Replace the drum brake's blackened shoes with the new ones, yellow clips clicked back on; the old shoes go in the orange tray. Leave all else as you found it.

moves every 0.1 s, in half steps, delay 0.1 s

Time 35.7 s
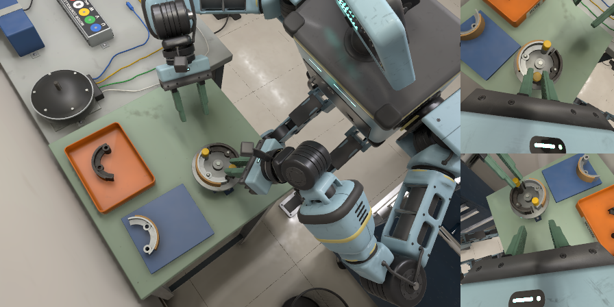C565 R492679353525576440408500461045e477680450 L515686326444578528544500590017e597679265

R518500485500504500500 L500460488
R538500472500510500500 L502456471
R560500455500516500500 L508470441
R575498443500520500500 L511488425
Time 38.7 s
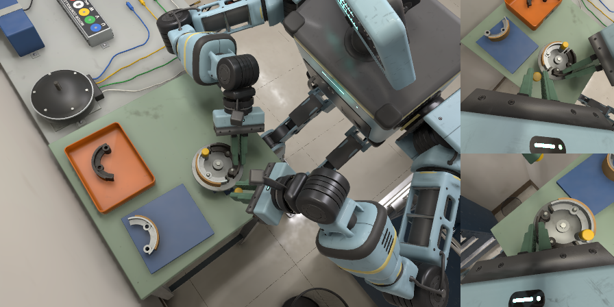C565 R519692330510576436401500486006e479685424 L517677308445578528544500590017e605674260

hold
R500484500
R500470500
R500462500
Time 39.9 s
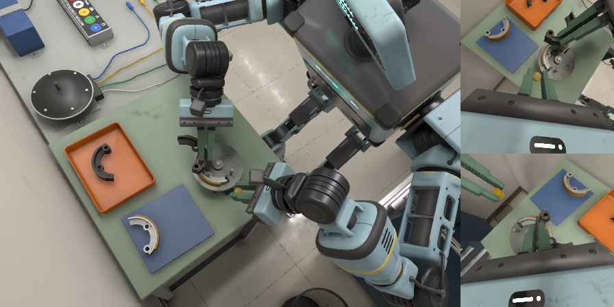C565 R496680327502576435400500497006e476678425 L517677308445579528544500590017e605674260

R399536485499514502500
R399536485499516502500
R399536485499516502500
R402534484500516500500
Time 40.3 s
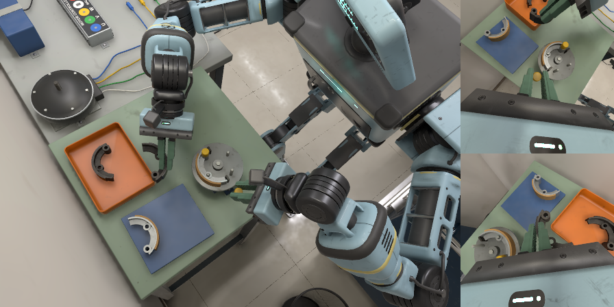C565 R473688324495576435400500508006e477681428 L517677308445579528544500590017e605674260

R406534485500514500500
R426526487499510502500
R449518492499508502500
R474508496
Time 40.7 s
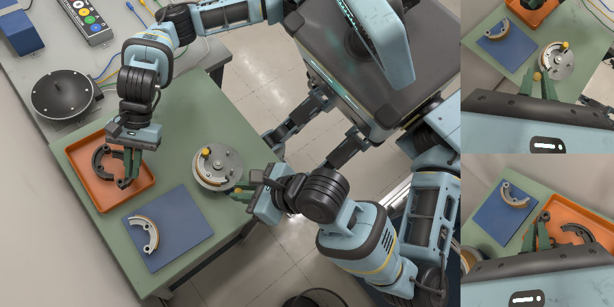C565 R455695321489576436401500517006e477682426 L517677308445579528544500590017e605674260

hold
hold
hold
hold
R500518496
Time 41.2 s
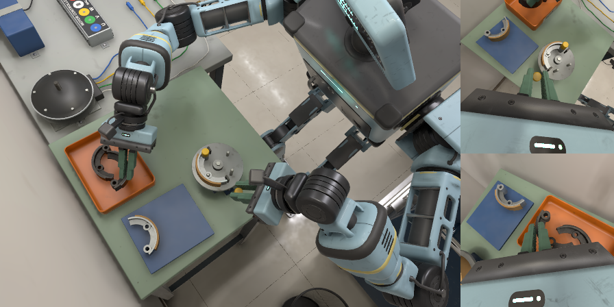C565 R453696321488576436402500518006e477682425 L517677308445578528544500590017e605674260

R500534493502502501500
R500542496
R501536498500500500500
R500528500
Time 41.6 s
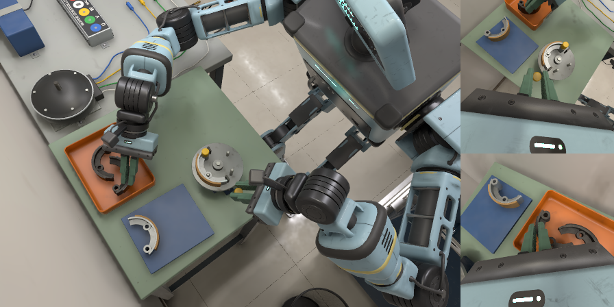C565 R453704320487576436402500519006e478686425 L517677308445578528544500590017e605674260

R500518500
R500508500
hold
hold
R500502500
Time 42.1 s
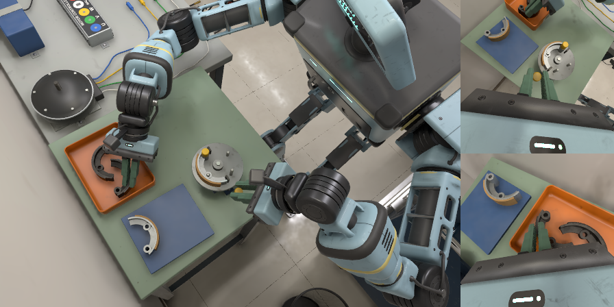C565 R453706320487576436402500519006e479687426 L517677308445578528544500590017e605674260

R500500500501500498515
hold
hold
hold
R500496500
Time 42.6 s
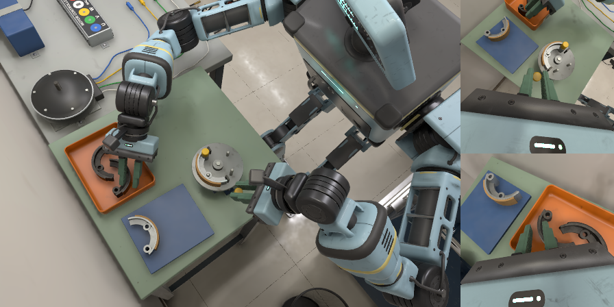C565 R453706320488576436402500519021e479687425 L517677308445578528544500590017e605674260

R503480495500498500500
R508464486500496500507
R522454464499490502500
R538456441499484502507
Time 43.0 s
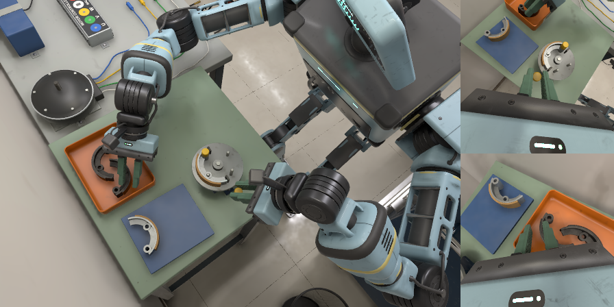C565 R454702318489576436402500517028e478684424 L517677308445579528544500590017e605674260

R548464426498478499500
R551476421498476499507
R550482423497478501500
R549486427497480501503
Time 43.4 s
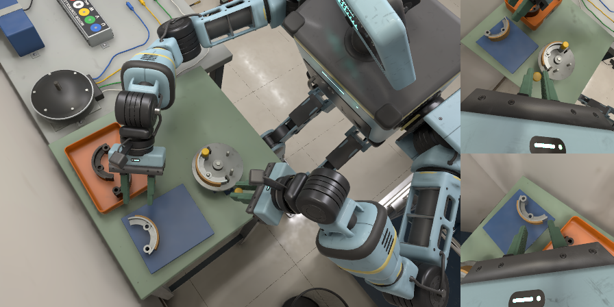C565 R463694303499575434400500502042e481679409 L517677308445579528544500590017e605674260

R537488443497484501500
R526494462499488502500
R511496481500494500500
R504498493
